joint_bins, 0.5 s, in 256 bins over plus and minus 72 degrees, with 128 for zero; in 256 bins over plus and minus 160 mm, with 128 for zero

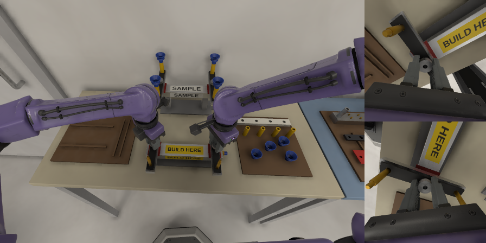R joints 142 22 32 121 -38 -54 136, 414 -137 946, 0 0 -100, 90 43 0, 26. L joints 96 37 81 112 -57 -100 -122, 436 82 945, 0 0 -100, -74 -67 0, 25. Torso joints 756. Base. Camera 125 -4 1464, 61 -3 -79, -5 -100 0

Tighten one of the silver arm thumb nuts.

128 128 128 128 128 128 128 111 128 128 128 128 128 128 128 108 128 128 128 128
